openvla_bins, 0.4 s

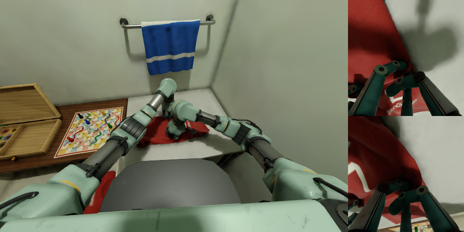R -3 117 670, -16 60 78, -75 44 -49, 7, tips 0 0 140, -18 -10 95, -12 7 147. L -31 3 763, -1 64 77, -19 -76 63, 16, tips 0 -29 101, 9 -2 144, -10 0 144. Base. Head -3 50. Camera 783, 0 -64 -77

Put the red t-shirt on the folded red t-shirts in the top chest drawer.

128 122 122 128 128 128 0 128 128 128 128 128 128 128 128 128 128 123 122 128 128 128 2 128 128 129 128 128 128 128 128 128 128 128 128 128 128
